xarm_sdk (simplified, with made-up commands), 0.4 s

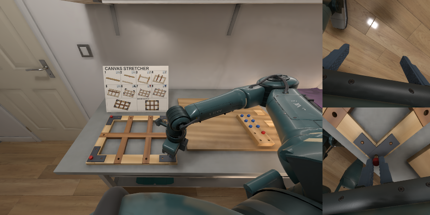R 322 -160 893, 0 0 -100, 64 -77 0, 14. L 21 369 402, 1 -1 -100, -1 100 -1, 110. Base. Head -20 39. Camera 110 -29 1343, 73 -27 -63, -34 -94 0
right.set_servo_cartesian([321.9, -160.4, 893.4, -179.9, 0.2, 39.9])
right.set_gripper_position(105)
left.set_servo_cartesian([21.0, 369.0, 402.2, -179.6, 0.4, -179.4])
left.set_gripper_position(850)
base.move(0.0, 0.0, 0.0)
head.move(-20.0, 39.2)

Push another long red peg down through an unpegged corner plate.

right.set_servo_cartesian([322.0, -160.7, 881.4, -180.0, 0.1, 39.9])
right.set_gripper_position(0)
left.set_servo_cartesian([20.9, 369.1, 402.2, -179.6, 0.4, -179.4])
head.move(-19.9, 39.3)
